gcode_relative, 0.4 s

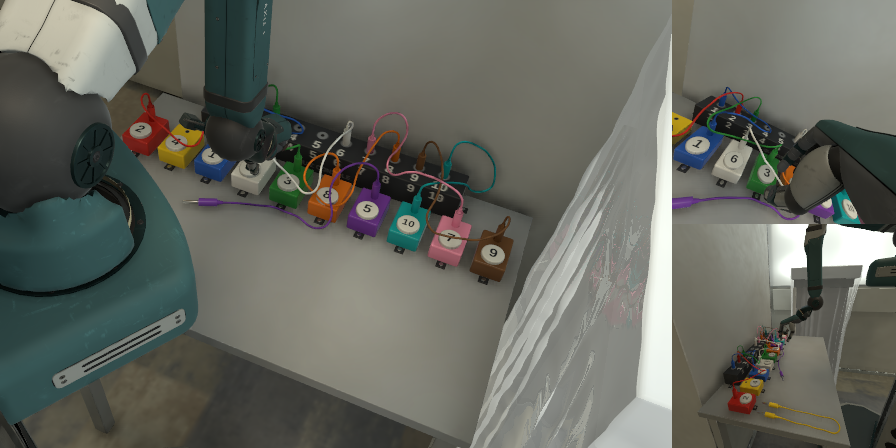R 443 272 875, 3 24 -97, 95 31 11, 11, tips 15 28 124, 15 66 125, 6 44 74. Base. Camera -12 -411 1653, 46 48 -75, 79 -60 9

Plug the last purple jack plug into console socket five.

G91 G1 X-47.8 Y68.3 Z-40.1 A-9.6 B-1.2 C20.9 S11.0
